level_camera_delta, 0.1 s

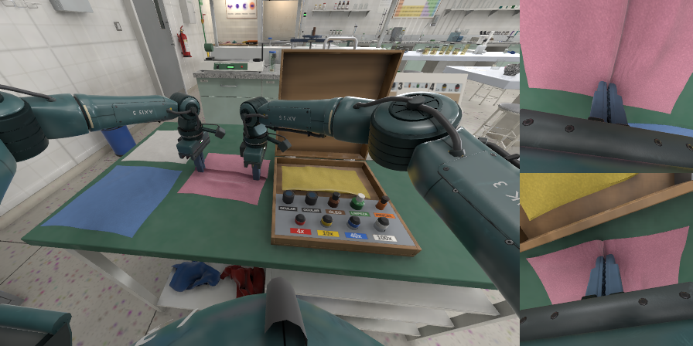R -10 368 425, 1 100 0, -19 0 -98, 2. L -201 368 466, -1 100 1, -21 0 -98, 2. Base. Head 6 40. Camera 1182, 0 64 77, 100 0 0

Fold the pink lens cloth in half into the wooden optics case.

R500481500500500500498 L500480500500500500498 B500500500
